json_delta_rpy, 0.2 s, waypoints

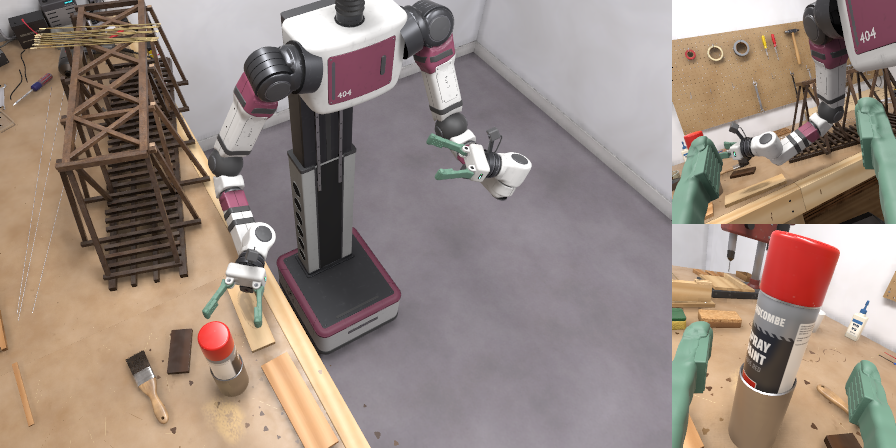R 416 -497 171, 76 -64 0, -64 -76 0, 100. L 338 77 308, -41 -87 27, -90 43 0, 100. Camera 989 -559 1216, -52 29 -80, 49 87 0

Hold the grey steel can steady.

{"right": {"position": {"x": 20.4, "y": -17.6, "z": -4.4}, "rotation": {"roll": -0.1, "pitch": 0.1, "yaw": 0.0}}, "left": {"position": {"x": 0.5, "y": -0.3, "z": -0.2}}}
